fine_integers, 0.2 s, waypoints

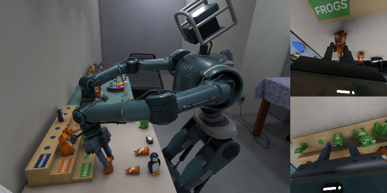R 585 -24 70, -1 1 -100, -1 100 1, 50. L 488 267 56, -38 17 -91, -41 -91 0, 30. Base. Camera 442 837 558, -15 -91 -38, -99 15 3
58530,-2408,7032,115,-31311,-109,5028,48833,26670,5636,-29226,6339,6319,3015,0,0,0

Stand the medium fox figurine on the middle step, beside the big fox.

58529,-2408,8032,118,-31324,-104,5028,48831,26670,6836,-29230,6337,6285,2016,-25,20,0
